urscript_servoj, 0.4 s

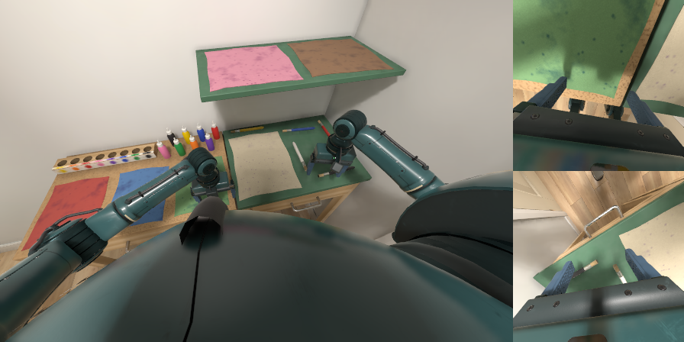R joints 15 48 -20 110 52 -103 47, 390 -327 899, 0 0 -100, 31 95 0, 93. L joints 42 20 -67 92 46 -93 62, 412 60 831, 0 0 -100, 0 -100 0, 110. Torso joints 476. Base. Head -13 54. Camera 100 -16 1394, 57 -13 -81, -22 -97 0
servoj([0.2675, 0.8426, -0.3479, 1.9223, 0.9061, -1.7981, 0.8165]) # right
rq_move(39) # right
servoj([0.7390, 0.3477, -1.1717, 1.6055, 0.8030, -1.6242, 1.0738]) # left
rq_move(0) # left
set_torso([0.476])
set_base([0.000, 0.000, 0.0000])
set_head([-0.2257, 0.9454])

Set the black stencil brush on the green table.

servoj([0.2641, 0.8601, -0.3168, 1.8462, 0.9087, -1.7592, 1.0022]) # right
rq_move(62) # right
